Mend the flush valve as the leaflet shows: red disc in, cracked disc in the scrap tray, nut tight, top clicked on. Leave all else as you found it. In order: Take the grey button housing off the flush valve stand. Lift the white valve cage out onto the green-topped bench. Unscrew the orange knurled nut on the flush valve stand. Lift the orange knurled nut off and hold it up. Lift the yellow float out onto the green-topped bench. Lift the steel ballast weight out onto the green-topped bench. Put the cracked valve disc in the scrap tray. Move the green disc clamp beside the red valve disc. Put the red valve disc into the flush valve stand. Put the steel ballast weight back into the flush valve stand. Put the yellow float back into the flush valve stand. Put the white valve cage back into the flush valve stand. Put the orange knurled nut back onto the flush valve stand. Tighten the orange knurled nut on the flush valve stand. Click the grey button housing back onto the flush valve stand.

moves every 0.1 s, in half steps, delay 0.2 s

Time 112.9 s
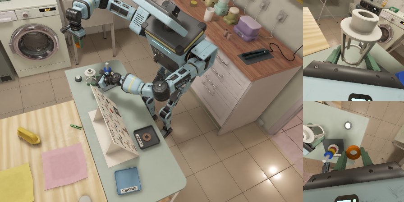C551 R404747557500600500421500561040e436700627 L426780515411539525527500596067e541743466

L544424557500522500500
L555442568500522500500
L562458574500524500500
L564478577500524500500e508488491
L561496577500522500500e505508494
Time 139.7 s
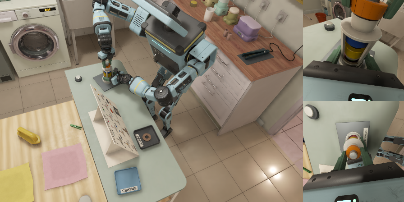C551 R451774543500600500579500561041e434698615 L450798545424539553558501582067e546754466

R500502500500608500500e502494496
R500502500500608500500
R500502500500608500500
R500502500500608500500
R500502500500608500500e503492498
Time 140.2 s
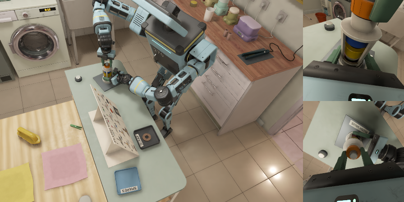C551 R451774543500600500593500464041e435695614 L450798545424539553557501582067e546754466

R500502500500608500500
R500502500500608500500
R500502500500610500500e505486496
R500502500500608500500
R500502500500608500500
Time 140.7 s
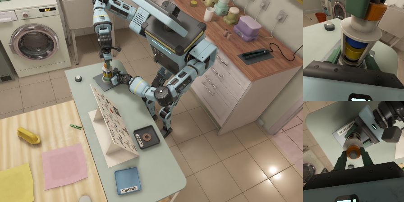C551 R451774543500600500516500401041e437692613 L450798545424539553558501582067e546754466

R500502500500598500500e505488496
R500502500500578500500
R498502501500568500500
R499502498500566500500 L497502500502494499504
R499502498500564500500e502494496
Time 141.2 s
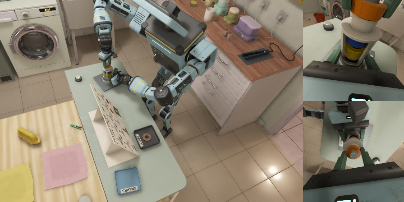C551 R451774543500600500441500419041e438688612 L450798545425539554559501581067e546753465

R497502500500566500500
R496502498500554500500
R496502498500532500490
R498502497500516500490
R498502497500510500490
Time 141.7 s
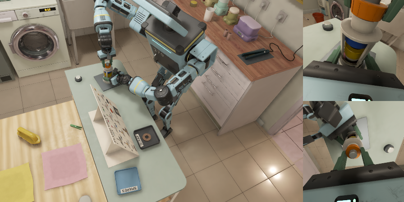C551 R451774543500600500414500449042e439687612 L450798545426539555560501580066e545753466

hold
hold
hold
R500500500500500500500 L500500500500500500500
hold
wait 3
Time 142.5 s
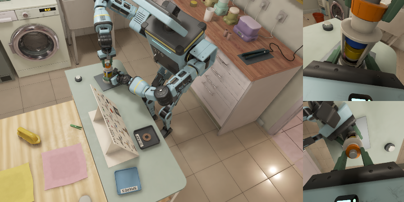C551 R451774543500600500413500450041e439686612 L450798545426539555560501580066e545753465

hold
hold
hold
R500500500500500500513 L500500500500500500521
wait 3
R500498500 L502500499
R499494498500504500500 L505498494500496500500
R498484497500508500500 L515496487502492499500
